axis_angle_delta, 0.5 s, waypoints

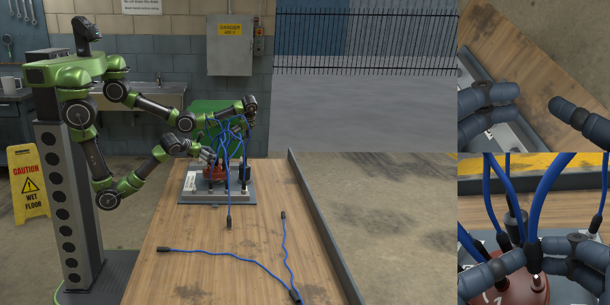R 598 -37 162, 90 10 -42, 11 -99 0, 11, tips 0 -14 130, 12 14 128, -12 14 130. L 679 311 123, -53 5 -84, 70 59 -41, 26, tips 0 22 130, 12 -21 130, -12 -21 130. Base. Camera 672 -1486 750, -1 93 -36, 100 2 1

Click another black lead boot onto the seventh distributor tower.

right position: -0.2 0.0 -1.6; rotation: -0.98 -0.21 0.00 2.3; gripper: 0.0; thumb: 0.0 1.3 -0.8; index: 0.0 -1.1 -0.7; middle: 0.0 -1.6 -1.2
left gripper: 2.6; thumb: 0.0 0.0 0.0; index: 0.0 0.0 0.0; middle: 0.0 0.0 0.0
base: 0.0 0.0 0.0
